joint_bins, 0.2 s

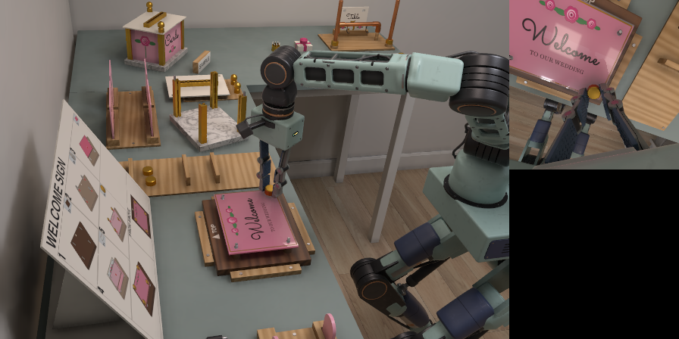R joints -45 50 -77 91 48 80 106, 543 -16 70, -1 -1 -100, 61 -79 1, 24. Torso joints 186. Base. Camera 823 893 761, -21 -80 -57, -97 21 6

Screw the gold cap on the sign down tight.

128 127 128 129 128 127 129 24 128 128 128 128
